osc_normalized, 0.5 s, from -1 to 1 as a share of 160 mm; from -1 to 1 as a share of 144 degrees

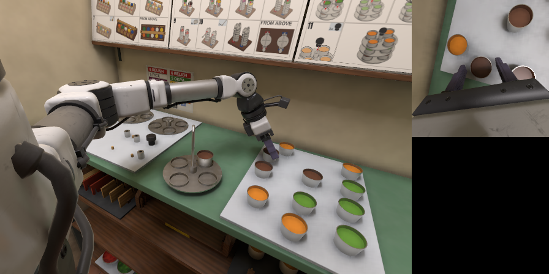R 840 -56 50, 22 -49 -84, -91 -41 0, 66. Camera 274 -114 364, 78 40 -48, 48 -88 5

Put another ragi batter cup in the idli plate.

[0.000, 0.000, -0.033, 0.000, 0.000, 0.000, 0.28]
